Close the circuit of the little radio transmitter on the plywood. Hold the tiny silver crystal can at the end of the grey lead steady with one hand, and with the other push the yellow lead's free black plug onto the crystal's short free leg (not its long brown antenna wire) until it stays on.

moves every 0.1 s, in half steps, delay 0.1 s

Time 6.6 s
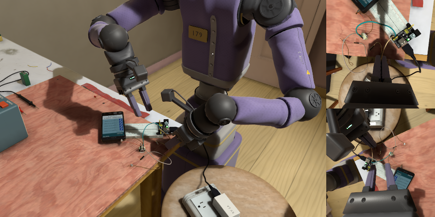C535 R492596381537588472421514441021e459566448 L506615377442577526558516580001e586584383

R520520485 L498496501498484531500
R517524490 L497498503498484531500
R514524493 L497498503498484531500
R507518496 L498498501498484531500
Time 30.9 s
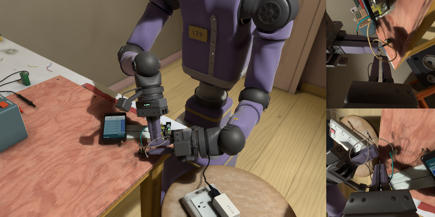C535 R498611375515588454413534537002e477587449 L494609367403522507516585449007e568601412

hold
R499500498
R498502493
hold
R500498498 L500498502500500500495
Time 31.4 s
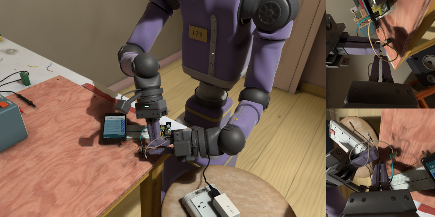C535 R498611374515588454413534537002e477587448 L494609367403522507516585449007e568601412

R500498500
hold
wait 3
R500500500
R500500498
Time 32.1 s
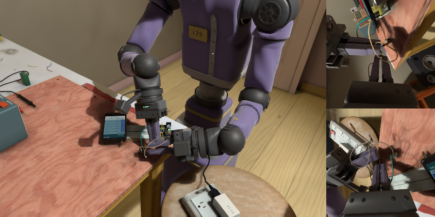C535 R498611374515588454413534537002e477587448 L494609366403523507516585449006e568600412

hold
L501498504
R501498502
hold
